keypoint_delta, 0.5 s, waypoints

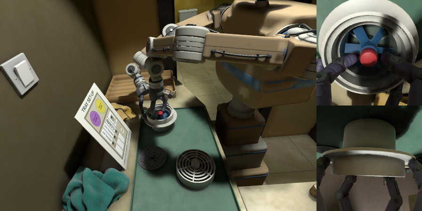R -65 523 664, 44 60 -67, 84 0 55, 119, tips 0 -68 147, 0 68 148. L -44 515 630, 0 100 -1, -60 0 -80, 35, tips 0 26 145, 0 -26 146. Base. Camera 597, -6 60 80, 100 10 0

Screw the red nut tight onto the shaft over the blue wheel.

R500502499513502509488501493t500501500i500498501 L500500500557500505442500498t500496500i500504500 B500500500
